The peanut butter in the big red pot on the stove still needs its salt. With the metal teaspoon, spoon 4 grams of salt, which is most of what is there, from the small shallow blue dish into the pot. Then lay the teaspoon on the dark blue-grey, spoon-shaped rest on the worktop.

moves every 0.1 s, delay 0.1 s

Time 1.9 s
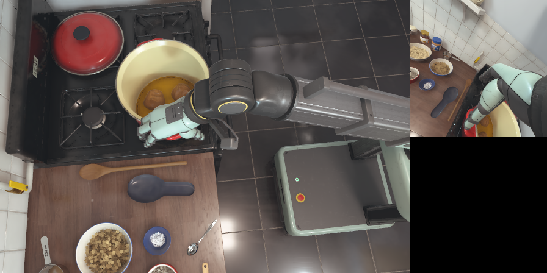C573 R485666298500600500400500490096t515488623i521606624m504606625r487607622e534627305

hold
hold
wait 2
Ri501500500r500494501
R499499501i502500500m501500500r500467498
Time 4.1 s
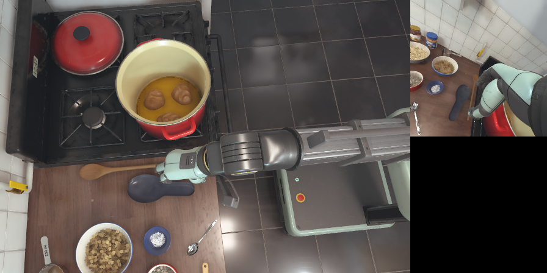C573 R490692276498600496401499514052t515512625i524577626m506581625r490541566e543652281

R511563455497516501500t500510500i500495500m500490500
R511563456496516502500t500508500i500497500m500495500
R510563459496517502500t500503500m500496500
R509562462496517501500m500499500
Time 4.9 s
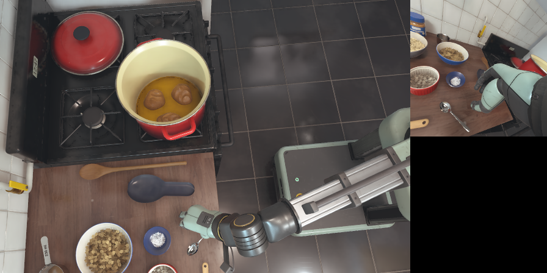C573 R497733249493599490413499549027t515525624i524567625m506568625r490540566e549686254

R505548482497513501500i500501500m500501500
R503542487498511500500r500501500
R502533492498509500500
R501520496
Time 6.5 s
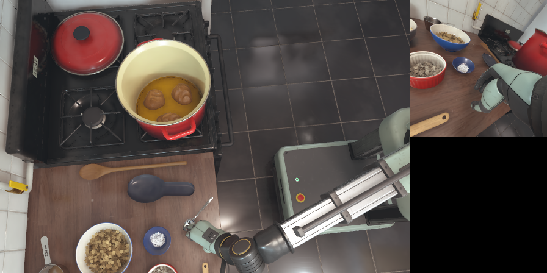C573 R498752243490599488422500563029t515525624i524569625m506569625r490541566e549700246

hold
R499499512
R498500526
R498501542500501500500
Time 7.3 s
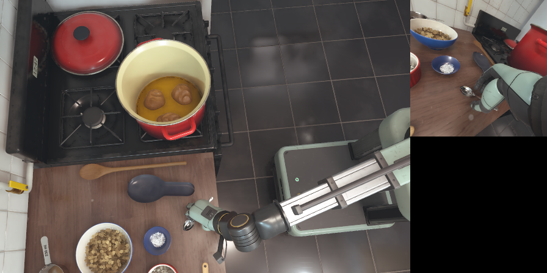C573 R497753260490599488423500564029t515525624i524569625m506569625r490541566e549701261

hold
hold
hold
hold
R500505501t500502500i500498500m500498500
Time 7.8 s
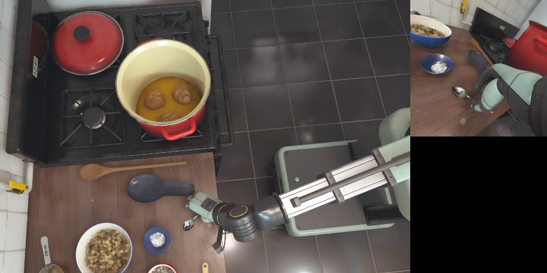C573 R497754263490599488424500565029t515525624i524569625m506569625r490541566e549702264

R501510502500501500500
R501514502t501511498i499494499m500495499r500500499
R500514501t500501500i500499500m500499500r500499500
R500513501t500503499i500498499m500498499
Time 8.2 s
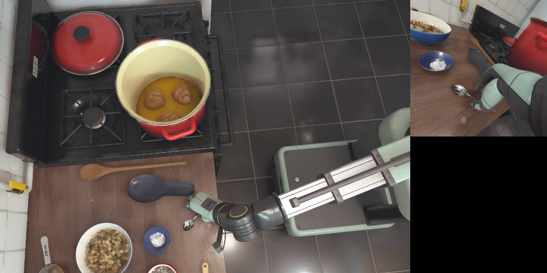C573 R498758264490599488424500565019t516531624i523564625m506565625r490540566e549705264

R500512500t501514496i499492498m500493498r500500498
R500508501t500499500i500499500m500500501r500501500
Rt500503499i500499500m500499500
R499501501t499492502i501504501m500503501r500500501
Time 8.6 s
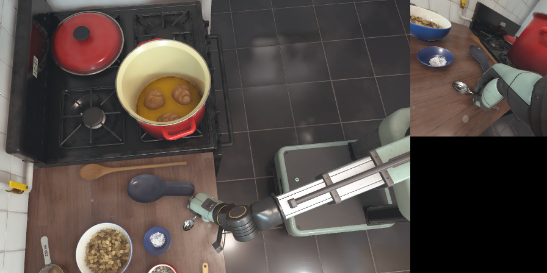C573 R498761264490599488424500565014t516534623i523562625m506563625r490541565e549708264

Ri501502501
hold
Rt500498501
Rt500502501i500497500m500498501
Rt500504501i500495500m500496501
Rt500505500i500494500
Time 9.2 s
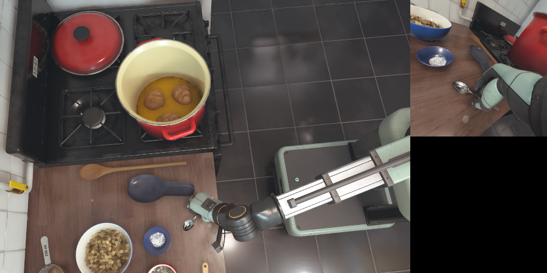C573 R497761264490599488424500565015t515532625i524562626m506562625r490540566e549708264

R500500500t500506500i500494500m500495500
Rt500506500i500494500m500495500
Rt500505500i500494500m500495500
Rt500505500i500494500m500495500
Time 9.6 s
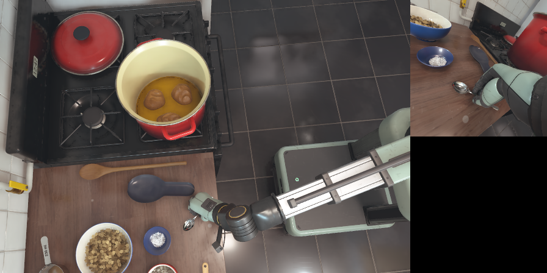C573 R498761264490599488424500565004t515537625i524555626m506557625r490540566e549708264

Rt500502499i499498499m500499500
Rt500507497i499497498m500498498
Rt501511496i498496498m500498498r500500497
Rt501510497
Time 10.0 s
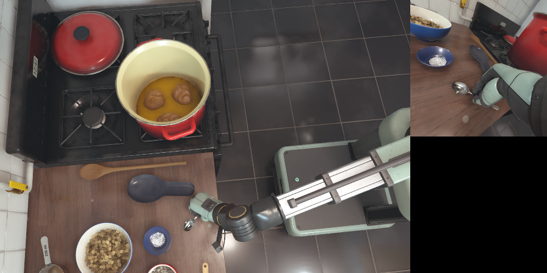C573 R498761264490599488424500565002t515538624i524554626m506556625r490540565e549708264

Rm500497499r500500497
Rr500500497
hold
Rr500500497
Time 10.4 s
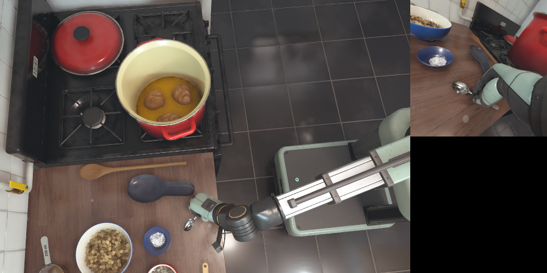C573 R498761264490599488424500565002t515538625i524554626m506556625r490540561e549708264

hold
R500500500500501500500r500501498
R501500499500504500500
R503499497500507500500
R505499496500511500500r500501499
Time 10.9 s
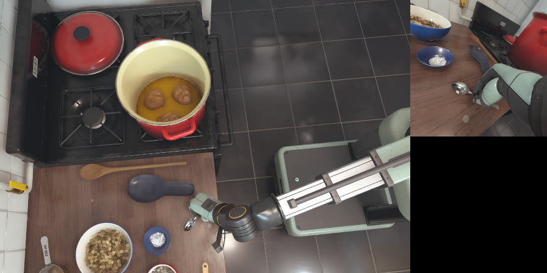C573 R498761264490599488426500567002t515538625i524554626m506556625r490541559e549708263

R506499494500514500500
R507499493500518500500
R508499493500521500500
R509500492500524500500
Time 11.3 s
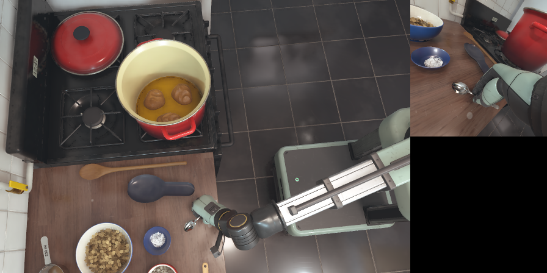C573 R500761262488599490437500578002t515538625i524554626m506556625r490542558e549708257

R510500491500527500500
R511500490500531500500
R511499488500533499500
R512499488500537499500
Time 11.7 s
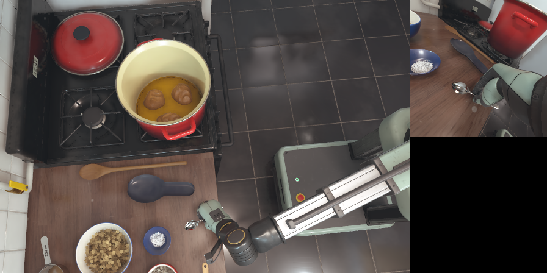C573 R503761259485599494464500593002t515538625i524554626m506556625r490542558e546708248

R513500487500539499500
R514500486500543499500
R514500487501543499500
R510499490501532499500
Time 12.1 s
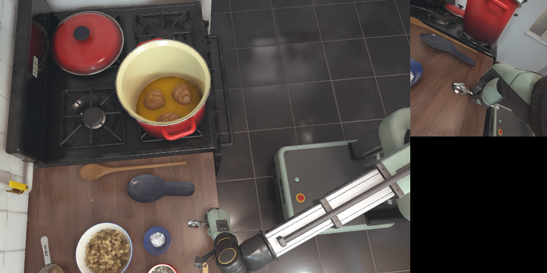C573 R508761255484599500508501600002t515538625i524554626m506556625r490542558e538708238

R505499494501519499500
R502499498
hold
R500500501
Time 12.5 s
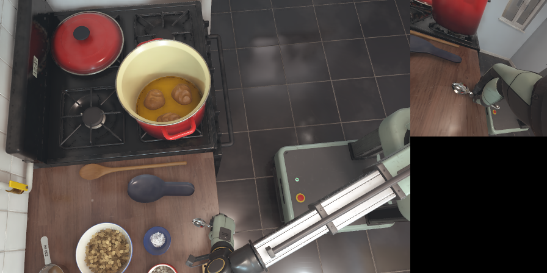C573 R510761253485599505530500595002t515538625i524554626m506556625r490542558e534709235

hold
hold
Rt501506499i500497499
Rt500502500i500499500m500499500
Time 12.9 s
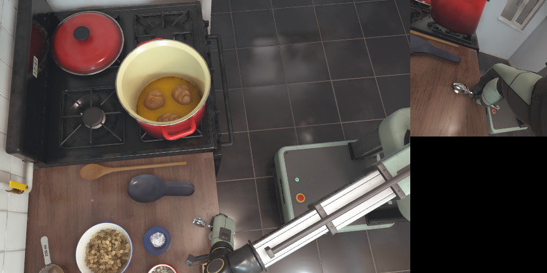C573 R510761253485599505530499595002t515538625i524554626m506556625r490542558e534709235

Rt500500499i500501500m500501500
Rt500500499
Rt500499500i500501500m500501500
Rt500499500i500501500m500501500
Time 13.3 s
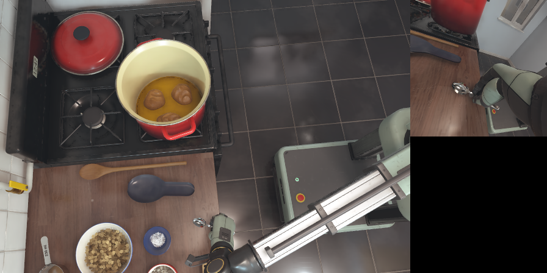C573 R510761253485599505530499595005t515537624i524556626m506557625r490542558e534709235

Rt500497500i500503500m500504500
Rt500494500i499508500m500507500r500499502
Rt500491500i500510499m500509500r500499505
Rt500492500i500509499m500508500r500499506
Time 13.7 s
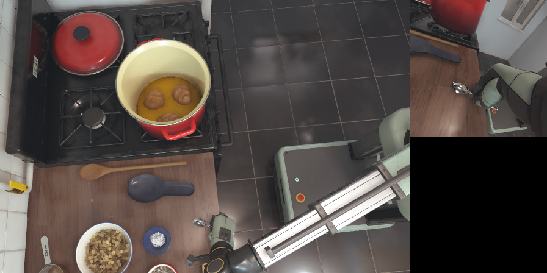C573 R510761253485599505530499595014t514533625i523561626m506562625r490542559e534709235

Rm500504500r500499505
Ri500502500r500499504
hold
R501497500
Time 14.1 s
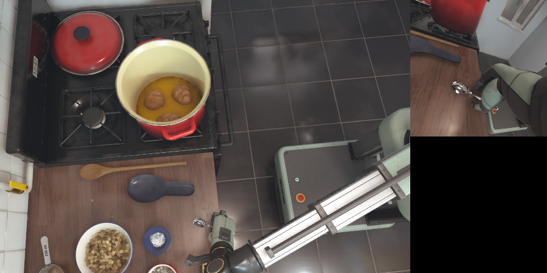C573 R510761253485599505530499595026t514526625i524567625m506568625r490540565e534709235

R504495500499499500500
R515495498495497500500
R527496498490494501500
R536497498482492501500
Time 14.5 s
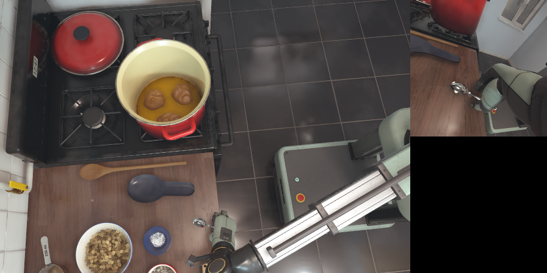C573 R512760252485599502528502596026t514526625i524567625m506568625r490540566e539707237

R538498499476491502500
R529501501468492502500
R518505504461494503500
R509508506454496505500
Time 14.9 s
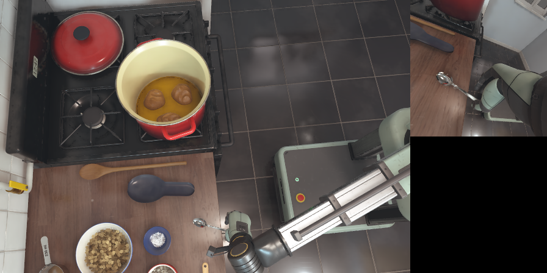C573 R523760251485595474519528594026t514526625i524567625m506568625r490540566e552702252

R504510507448497506500
R502511507447498507500
R501511507449499508500
R499510506454499508500
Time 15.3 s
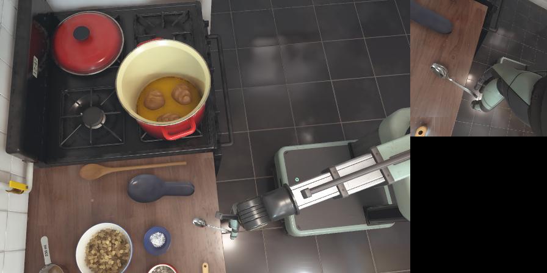C573 R525763251483567428513574565027t514526625i524567625m506568625r490540566e558707279

R498509505460500508500
R496508505465500508500
R495508505468500507500
R494507504472500507500
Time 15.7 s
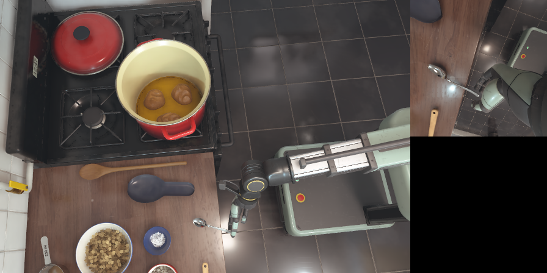C573 R525764251480527406506596527027t514526625i524567625m506568625r490540566e561719295

R494507504476501507500
R495505503484501505500
hold
hold
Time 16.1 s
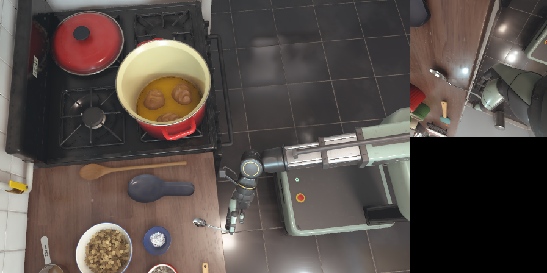C573 R523765252478502402500600502027t514526625i524567625m506568625r490540566e561729302

R499500501499500500500
hold
hold
R499499499500503500500
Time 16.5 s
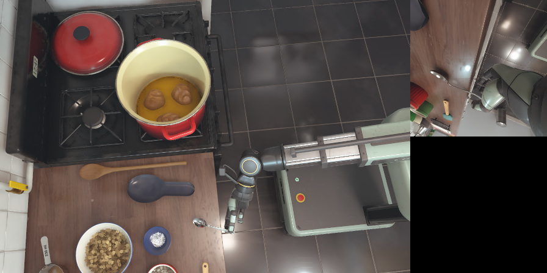C573 R523766252478500402500600500027t514526625i524567625m506568625r490540566e561729302

R499499498500506500500
R499499497
hold
hold
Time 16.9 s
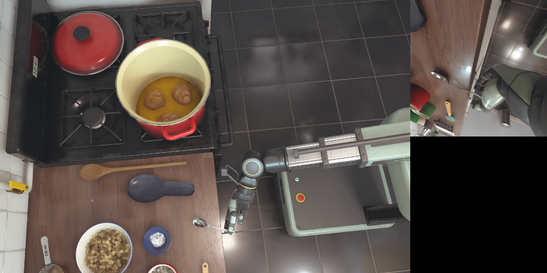C573 R522765251473500404500600500027t514526625i524567625m506568625r490540566e563729301

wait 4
R500500500
hold
hold
R499500500t501505500i500497500m500496500
Rt501506500i500495500m500495500
Rt500506500i500495500m500495500
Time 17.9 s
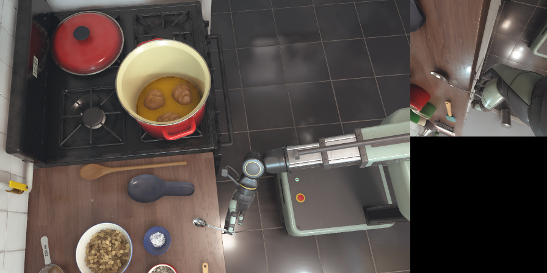C573 R522766251473500404500600500020t515530625i524565625m506565625r490540566e563729301

Rt500505500i500495500m500495500
Rt500505500i500495500m500495500
Rt500505500i500495500m500495500
Rt500505500i500495500m500495500
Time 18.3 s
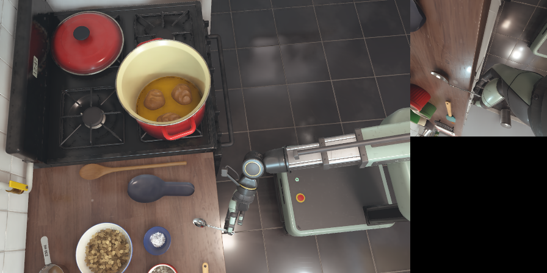C573 R522766251473500404500600500008t515536625i524559625m506559625r490540566e563729301

Rt500505500i500495500m500495500
Rt500505500i500495500m500495500
Rt500505500i500494500m500495500
Rt501507497i499497499m500497498r500500499
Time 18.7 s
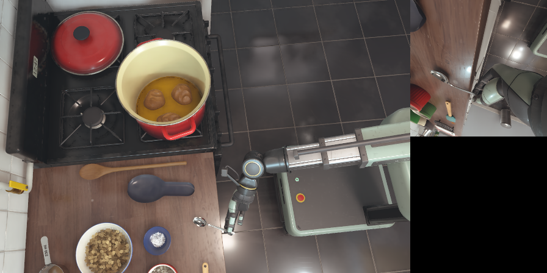C573 R522766251473500404500600500000t515539625i524553626m507554626r490540566e563729301

Rt501514494i498495497m499494496r500500497
Rt502520491i498493496m499491494
Ri498493496r500500497
Ri498491497m499489495r500500497
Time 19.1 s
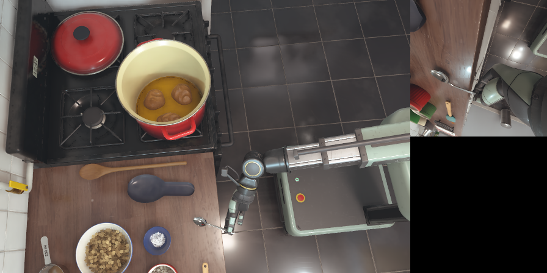C573 R522766251473500404500600500000t515542624i523553625m507554625r490540563e563729301

hold
Rr500500497
hold
Ri498492496r500501497
hold
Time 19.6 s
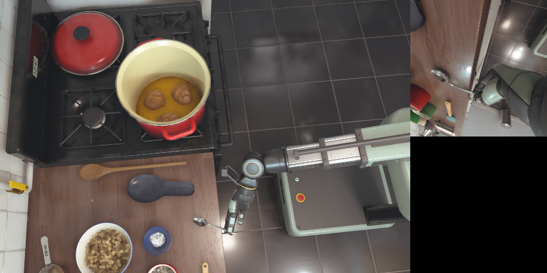C573 R522766251473500404500600500000t515542624i523552625m506554625r490541558e563729301

Rt502514495i499494497m499492496
Rt501505499i500498500m500497499r500499501
Rt500499500i500500501m500501500
Ri500501500
Rm500501500
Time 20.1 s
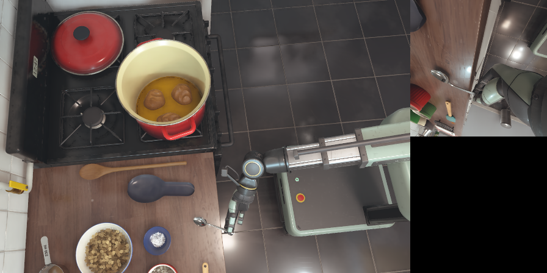C573 R522766251473500404500600500000t515540624i523553626m506555626r490540559e563729301

Rt500500499i500501500m500501500
Rt500497500i500503500m500503500
Rt500492500i500508500m500507499r500500502
Rm500505499r500500505
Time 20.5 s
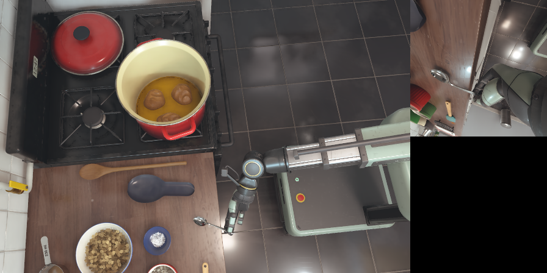C573 R522766251473500404500600500003t515538624i523555626m506557626r490540559e563729301

Rt500495500i500505500r500500505
Rr500500505
hold
hold
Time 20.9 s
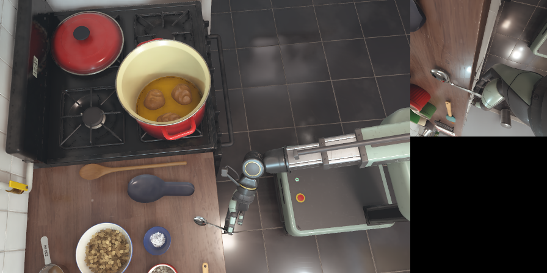C573 R522766251473500404500600500015t515532624i523562625m506562625r490540565e563729301

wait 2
R500500502
R501499503
hold
R500499502
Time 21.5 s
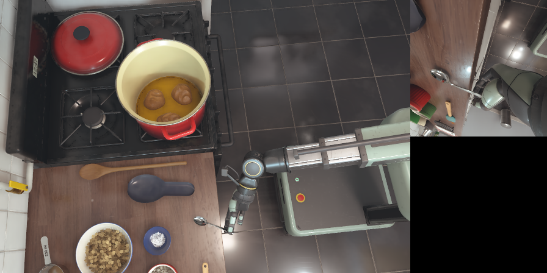C573 R522766251473500404500600500015t515532624i523562625m506562625r490540566e563729301

hold
hold
R500500501t500503500i500496500m500497500
Rt500504500i500495500m500496500
Rt500504500i500495500m500496500
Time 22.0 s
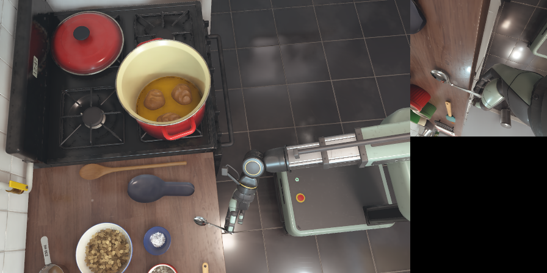C573 R522766252473500404500600500012t515533624i523560626m506560625r490540566e563729301

Rt500504500i500494500m500496500
Rt500504500i500494500m500495500
Ri500494499
Rt500504500i500496499m500495500
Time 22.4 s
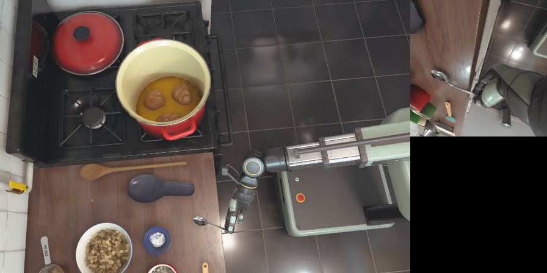C573 R522766252473500404500600500001t515538624i524553626m506555625r490540566e563729301

Rt500501500i500499500m500499500
Rt501508497i499496499m500497498r500501499
Rt502515494i498492497m499494496r500500497
Rt502519492i497490496m499492495
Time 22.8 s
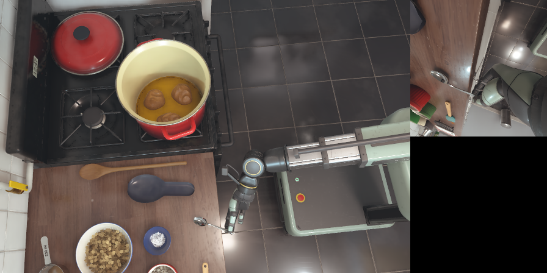C573 R522766252473500404500600500000t515539624i524551626m506553625r490540565e563729301

Rr500500497
Rt502518493i497490496m499492496r500500497
Rr500500497
Rr500500497
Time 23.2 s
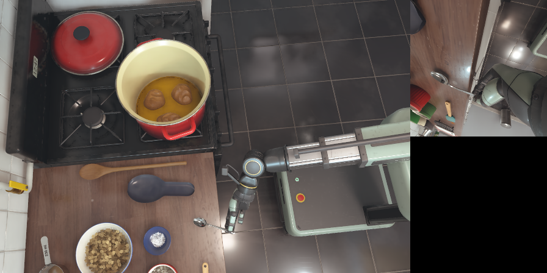C573 R522766252473500404500600500000t514540624i523551626m505553624r490540561e563729301

Rt503518493m500492496r500501497
hold
hold
R499494500500500496500r500501498
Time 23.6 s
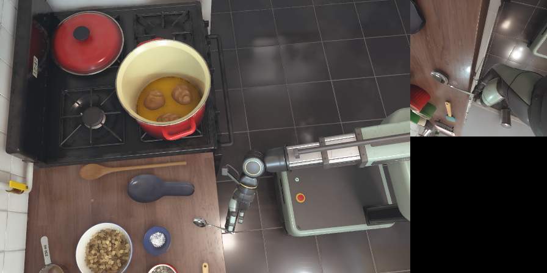C573 R522766252473500404500600500000t514540624i523551626m505553624r490541558e563729301

R499488500500500493500
R498481500501500490500
R497478500502500489500r499501499
R493472501505499487500
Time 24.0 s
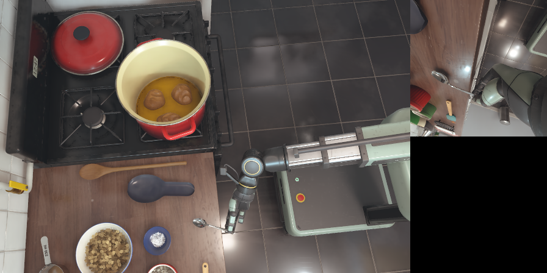C573 R522762252473503404507600501000t515540624i523551626m506553624r490542556e561724301

R490469501508497486500
R484467502511494485500
R479468502513492486500
R473472501514490488500
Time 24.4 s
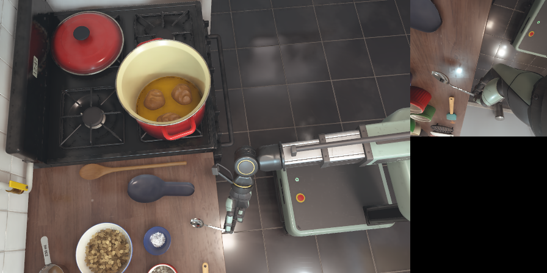C573 R519753252478516404522597511000t515540624i523551626m506552624r489543556e550711299

R468477499514489491500
R461482496513487493500
R457486495512485494500
R456489496511484495500
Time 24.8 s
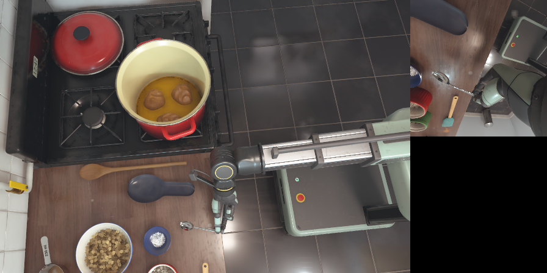C573 R509746251492533406530591529000t515540624i523551626m506552624r489543556e530701293

R458491497511484497500
R463494500510484498500
R467496503510485498500
R472499506509485498500
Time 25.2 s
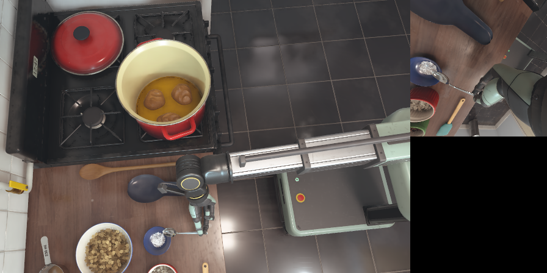C573 R497744250511544411526585545000t515540624i523551626m506552624r489543556e511696286

R476501506508486499500
R484502505506490499500t502518493i497489495m500493497
R491501503503494500500
R497500501
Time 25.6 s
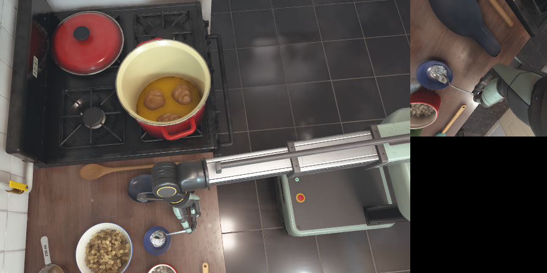C573 R490745252523551417520581555000t515540624i523551626m506553625r489543556e501695283

hold
hold
R497497502508496500500
R494495503516491500500
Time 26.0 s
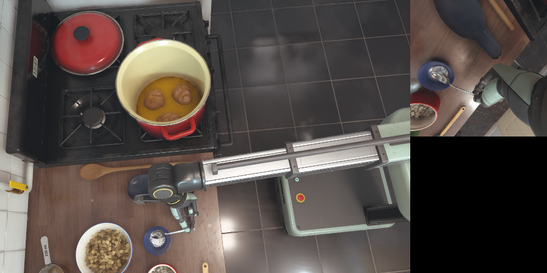C573 R490745253525552419519580557000t514540624i523551625m506553625r489543556e500694282

R490493504525484500500
R486492505531479500500
R484492506537475501500
R482492506540471502500
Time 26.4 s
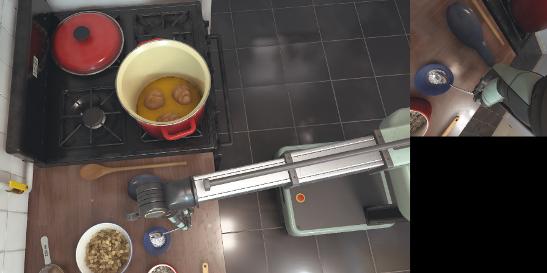C573 R486744255538574445504558581000t514540624i523551625m506553625r489543556e494689267

R483493504541469504500
R486495502540469505500
R490502500537472506500
R493509500532475506500
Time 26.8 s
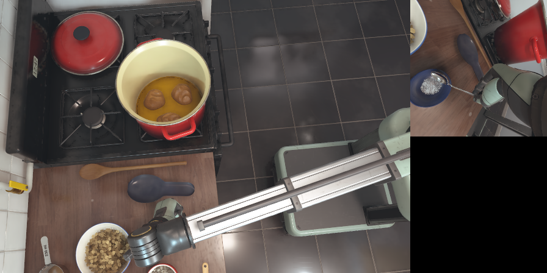C573 R482743258544590495472519594000t514540624i523551625m506553625r489543556e494691245

R496512499525480506500
R497511499519485505500
R499509499512490505500
R500507499508492505500
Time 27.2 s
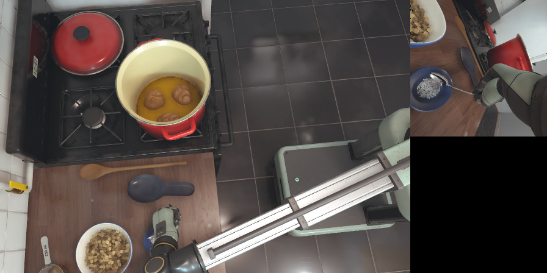C573 R480747259536590525454494589000t514540624i523550625m506553625r489543556e500700234

R501506498507491508500
R503507496508488511500
R503507495508486513500
R502506496508485513500
